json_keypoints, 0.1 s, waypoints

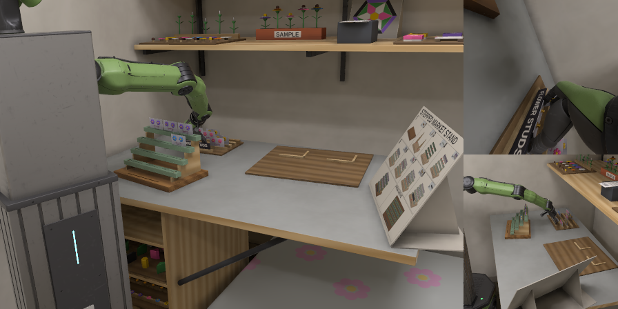R 349 -759 37, 19 -54 -82, 94 34 0, 55, tips 15 -1 124, 15 94 125, 6 44 75, -10 40 66. Base. Camera -1162 352 559, 72 -63 -30, -66 -75 -3
{"arm": {"points": [326.2, -694.5, 135.4, 314.3, -771.4, 36.7, 384.5, -746.1, 36.8], "thumb": [15.3, -0.8, 124.3], "index": [15.2, 93.9, 125.4], "middle": [6.2, 43.8, 74.5], "ring": [-9.9, 40.4, 65.9]}, "base": [0.0, 0.0, 0.000]}

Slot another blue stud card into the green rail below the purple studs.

{"arm": {"points": [325.4, -695.0, 136.0, 314.7, -770.7, 36.5, 384.1, -746.0, 37.5], "thumb": [15.4, 2.1, 124.3], "index": [15.2, 91.5, 125.4], "middle": [6.2, 43.8, 74.6], "ring": [-9.9, 40.4, 65.0]}, "base": [-0.2, 0.0, 0.001]}
